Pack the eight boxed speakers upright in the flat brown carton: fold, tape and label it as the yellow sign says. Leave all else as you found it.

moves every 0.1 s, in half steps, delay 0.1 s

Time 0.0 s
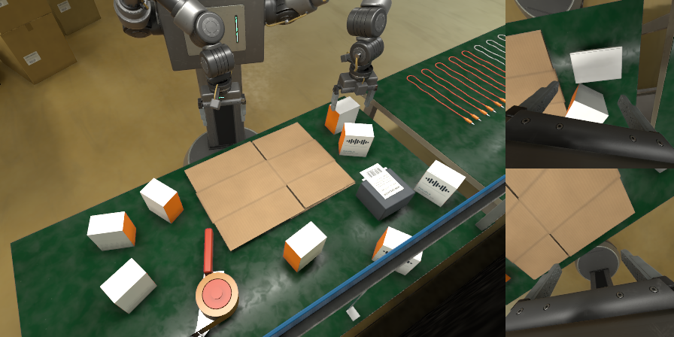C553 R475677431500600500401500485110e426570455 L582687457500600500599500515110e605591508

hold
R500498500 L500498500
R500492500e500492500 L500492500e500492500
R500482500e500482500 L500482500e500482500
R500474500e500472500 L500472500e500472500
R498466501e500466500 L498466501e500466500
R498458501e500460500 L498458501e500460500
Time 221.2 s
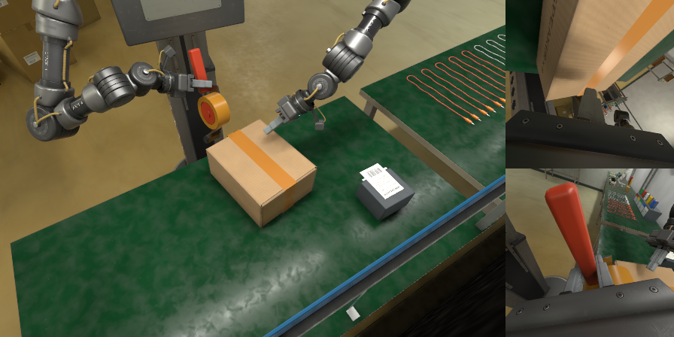C553 R462659453571549550569464437022e361651403 L510677419429569485460443428000e595594472

R474510466502496546500e557402383 L611512493469470507500
R472514454498498550500e558384382 L621520491468470506500
R471514442495500553500e563374393 L622524488469470503500
R474514427490500553500e567366407 L624526487467470504500
R482512417485502552500e572364422 L622526488466470502500
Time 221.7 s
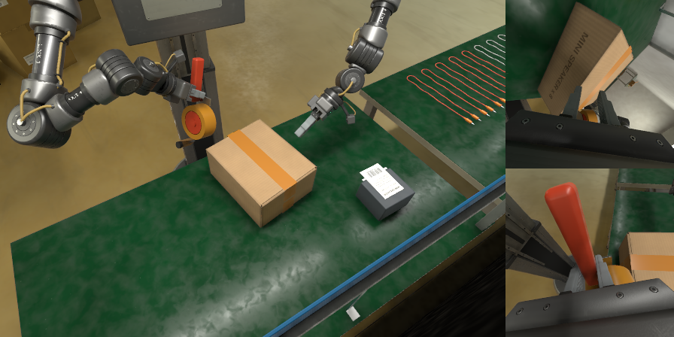C553 R455662442544574551578497437022e376624376 L538681416434557451480424438030e600598497

R492512404476500548500e582354435 L623528490465470500500
R503510390468498543500e593344449 L624526491464470499500
R515510380464494537500e595348467 L625520493462470500500
R521510374461490529500e601356485 L627514492461468498500
R525514374460484523500e593382499 L628508494463468497500
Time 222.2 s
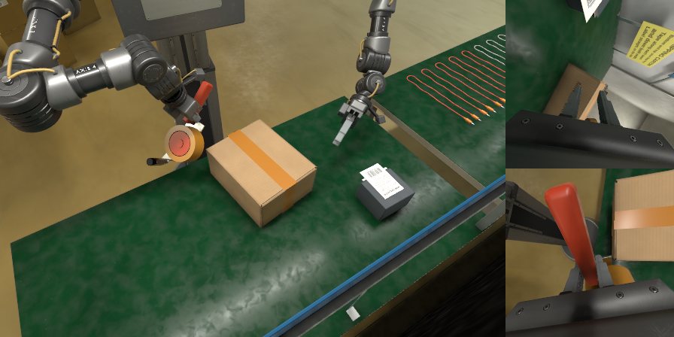C553 R455666417512594533577512437022e397589366 L569687414450537422493408461030e598608505

R525518377458478516500e588404514 L624504496463468497500
R527524380461474513500e575440515 L609504498465470496500
R526530378461472510500e564470517 L587510500470474497500
R522540383465470508500e552500515 L551516499483484499500
R518544385467466504500e538510512 L520516497493492500500
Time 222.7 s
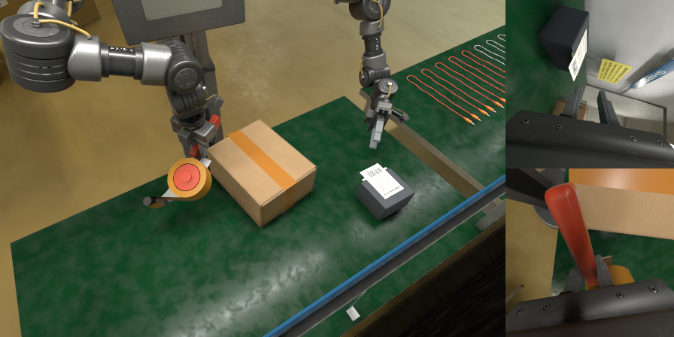C553 R462672386497600502587504452022e413576369 L597689414471514405496401486030e589627505

R514552390471464502500e526526508 L502512496
R511558392472462503500e521536508
R510562395473462502500
R510564398476462503500
R509566400478462502500
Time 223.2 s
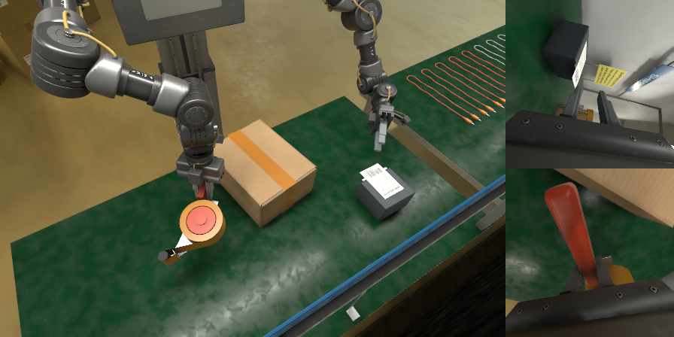C553 R465686359497598478598499482022e418584370 L598691413473513405496401488030e587630504

R507568404479462504500e503562508
R504572408482470502500e499580510
R504574411488482500500e508588516
R503570425494492499500e512588523
R502560447e521578527
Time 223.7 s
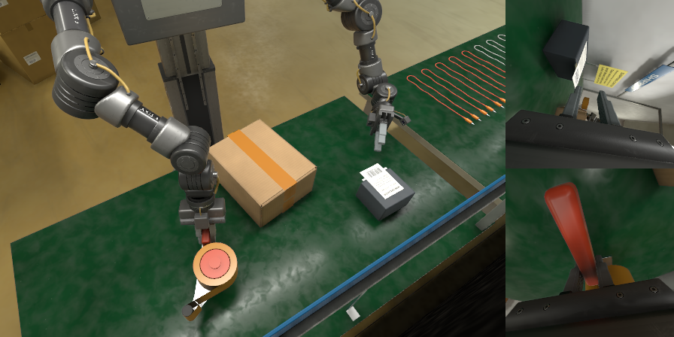C553 R467704335502595467600501506022e420601374 L598691413473513405496401488030e587630504

R499546472e518556522
R500532493e514534515
R499522503e507524507
R499522506e507522507
R498524501497500499500e506528510
